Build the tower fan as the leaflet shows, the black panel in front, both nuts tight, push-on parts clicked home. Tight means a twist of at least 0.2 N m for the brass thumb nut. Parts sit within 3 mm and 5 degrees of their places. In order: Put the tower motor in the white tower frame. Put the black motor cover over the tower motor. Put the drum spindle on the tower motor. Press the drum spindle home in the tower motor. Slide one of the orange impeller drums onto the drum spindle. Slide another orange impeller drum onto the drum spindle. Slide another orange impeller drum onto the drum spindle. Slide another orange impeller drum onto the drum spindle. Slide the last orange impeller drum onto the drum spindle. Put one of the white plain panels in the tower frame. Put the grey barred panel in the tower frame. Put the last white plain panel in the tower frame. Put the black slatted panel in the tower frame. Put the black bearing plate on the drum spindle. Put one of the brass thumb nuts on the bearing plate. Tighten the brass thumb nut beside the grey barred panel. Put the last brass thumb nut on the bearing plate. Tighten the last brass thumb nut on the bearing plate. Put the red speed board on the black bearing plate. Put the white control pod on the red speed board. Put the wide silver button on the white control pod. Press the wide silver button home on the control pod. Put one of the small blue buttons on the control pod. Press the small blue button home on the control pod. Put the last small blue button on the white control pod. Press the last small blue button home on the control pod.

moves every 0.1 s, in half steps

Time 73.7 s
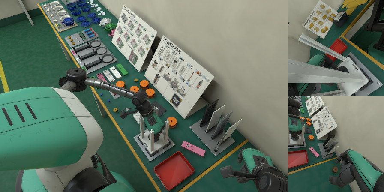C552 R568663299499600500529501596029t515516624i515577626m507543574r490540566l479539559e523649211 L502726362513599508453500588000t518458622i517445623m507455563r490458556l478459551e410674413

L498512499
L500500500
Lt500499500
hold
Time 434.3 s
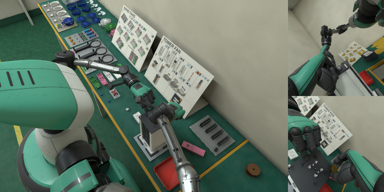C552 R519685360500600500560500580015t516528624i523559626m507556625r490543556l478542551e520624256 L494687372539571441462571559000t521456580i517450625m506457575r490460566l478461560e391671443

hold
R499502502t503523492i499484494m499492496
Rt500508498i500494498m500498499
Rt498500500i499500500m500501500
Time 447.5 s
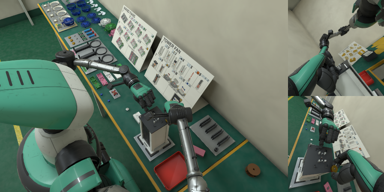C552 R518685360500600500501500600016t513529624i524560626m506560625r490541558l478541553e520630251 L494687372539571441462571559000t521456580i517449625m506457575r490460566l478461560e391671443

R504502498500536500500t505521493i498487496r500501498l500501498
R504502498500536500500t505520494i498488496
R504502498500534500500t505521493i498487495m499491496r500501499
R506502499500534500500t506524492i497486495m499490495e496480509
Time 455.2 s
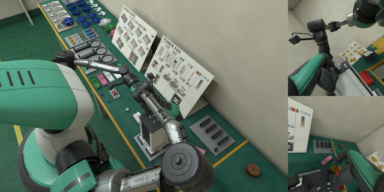C552 R518684359499600500599501489028t515525624i523567625m506568625r490540565l479539559e518612284 L494687372539571441462571559000t521456580i517449625m506457575r490460566l478461560e391671443

R503502499500450500500t502523493i499489497m500489497l501500497e503506454
R506498502501430498500t499494501i501505501m500504501r500500502l500500502
R507496504501414498500t497492502i501507502m500506503r500500502l500500502
R508498503500408500500t496492501m500507502r500500502e505538411
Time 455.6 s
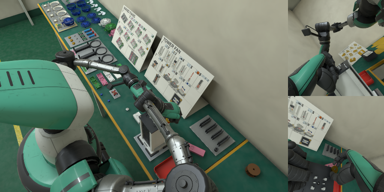C552 R518684360500600500593501537025t516527624i524567625m506567625r490540565l479539559e520616271 L494687372539571441462571559000t521456580i517449625m506457575r490460566l478461560e391671443

R506498502500406500500i500502501m500502501r500500501l500500501e500542415
R504496500503404499500i500499500
R504496500503404499500t500501500m500499500e496544436
R504498500503408499500t501503500
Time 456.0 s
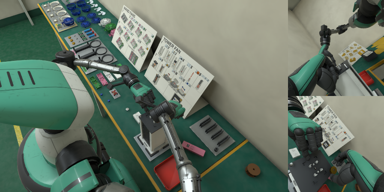C552 R519684360500600498547501588031t514523624i524569626m506569626r490540566l479539560e520625255 L494687372539571441462571559000t521456580i517449625m506457575r490460566l478461560e391671443

R501500503502412501500
R497504501502422501500 Li500499500
R497506498504436500500
R499504497503462502500
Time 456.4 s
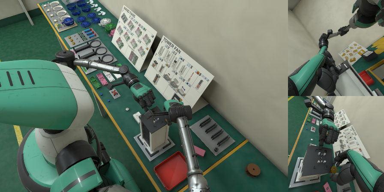C552 R518684360501600499492501600029t516524625i524568626m506569626r490540566l479539560e521632253 L494687372539571441462571559000t521456580i517449625m506457575r490460566l478461560e391671443

R501502498
R500500500500498500500t499502500
hold
Ri500496500m500497500 Li500500499
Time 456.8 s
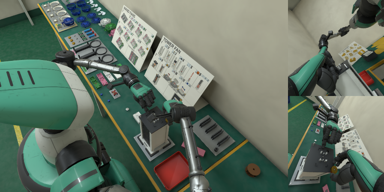C552 R517684360500600500486500599029t515525625i524568626m506569626r490540566l479539560e521632253 L494687372539571441462571559000t521456580i517449625m506457575r490460566l478461560e391671443

R501500498t500501500i500494500m500494500
Ri500494500m500494500
R501500498i500493500m500494500
Ri500494500m500494500
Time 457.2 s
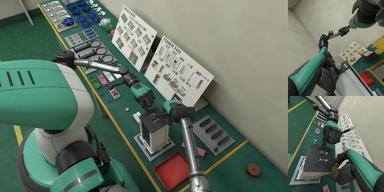C552 R517684360500600500486500599021t515525625i524561626m506562626r490540566l479539560e521633252 L494687372539571441462571559000t521456580i517449625m506457575r490460566l478461560e391671443

Ri500493499m500494499
Rt501508498i499496498m500496498
Rt502523493i497490496m499491495r500500498l500500498
Rt504535486i496484493m499485492r500500497l501500497
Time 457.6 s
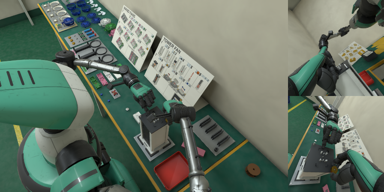C552 R517684360500600500486500599017t515527624i524559626m506560626r490540565l479539559e521633252 L494687372539571441462571559000t521456580i517449625m506457575r490460566l478461560e391671443

Rt504538484i496481492m499483491
R503500499t504537484i496480491m499482490r500500497l501501497
Rr500500497
Rl500500498
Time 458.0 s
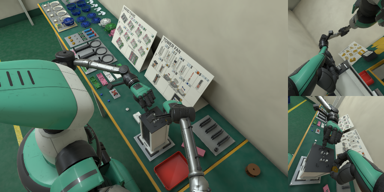C552 R517684360500600500486500599014t517530624i520559625m504559625r491540561l479540555e521633252 L494687372539571441462571559000t521456580i517449625m506457575r490460566l478461560e391671443

Rt501534485i500479491r499500497l500500498
R504500500500506500500
R503498499502512501500t499534485i497481492r500501497l500501498e495490497
R504498500502522501500t499534484i494493497m501480490l500501498
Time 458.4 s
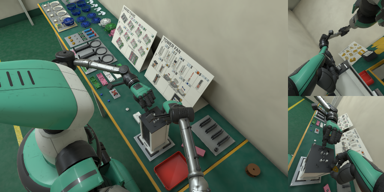C552 R517684360500600500490500599009t517531624i527550623m503560625r490540558l479540553e521632252 L494687372539571441462571559000t521456580i517449625m506457575r490460566l478461560e391671443

R504498500500532500500
R506500502500536500500i496491496m499478489r499501499l500501499
R509500501500538500500t503533485m494476487l500501499
R512500500500538500500t505532485i498493496m493475486r500501499
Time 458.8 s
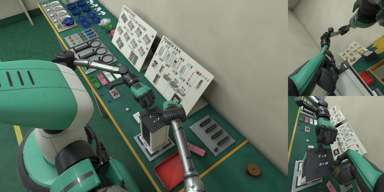C552 R516684360499600500514500599009t511532623i522549623m508564627r490542556l478542551e520629251 L494687372539571441462571559000t521456580i517449625m506457575r490460566l478461560e391671443

R514500500500538500500t507532485i499495497m497473485r500502499
R512500500498538499500e498478511 Li500501499
R512500500498540499500i499497499e499476513 L503512495
R512500500500540500500e499480516
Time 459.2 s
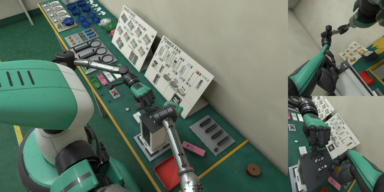C552 R516684360499600500540500591008t509532623i522547622m507564627r490543556l478542551e519626253 L494687372539570441462571559000t521456580i516448626m506457575r490460566l478461560e391671443

R512500500500538500500t511533485i499499500m498472484 Li500502499
R513500499498530499500
R513500499498522499500
R512500500498516499500t513533485i500501500 Li500504498
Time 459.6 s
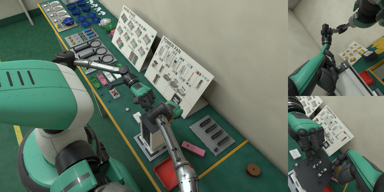C552 R516684360499600501558500581008t508532623i522547622m507564627r490543556l478542551e519623256 L494687372539570441462571559000t521456580i516447626m506457575r490460566l478461560e391671443

R510500499500514500500
R511500498500516500500t514534485i500502501m498471483 Li501505498
R513500499500516500500
R503502499500500500500t515534484
